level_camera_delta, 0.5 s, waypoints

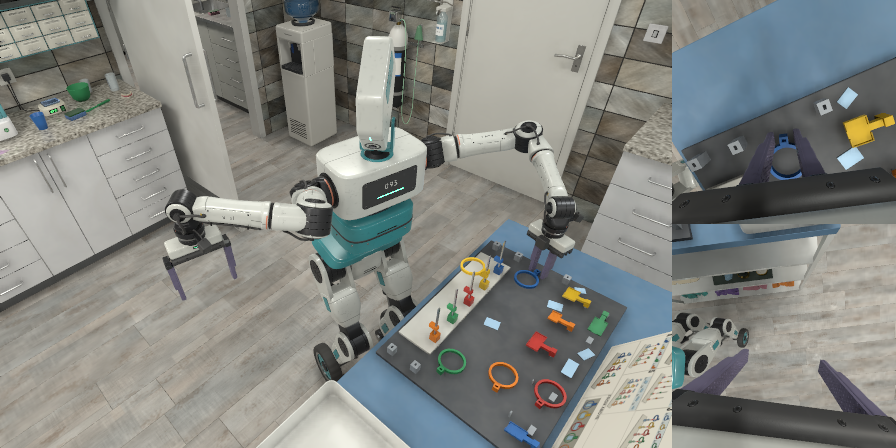R -378 845 785, 0 100 0, -87 0 -50, 128. L 607 1050 986, 0 100 0, 50 0 -86, 34. Base. Camera 1079, -3 64 77, 100 5 0

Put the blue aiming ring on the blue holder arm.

R500500500 L500503500500500500466
